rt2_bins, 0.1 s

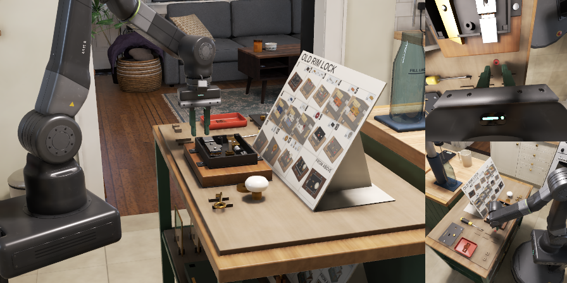R 468 -49 64, 0 -1 -100, -91 41 0, 26. Base. Camera -429 -1302 542, 57 76 -31, 80 -61 -2

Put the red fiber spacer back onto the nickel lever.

0 128 128 128 128 128 128 196 128 128 128
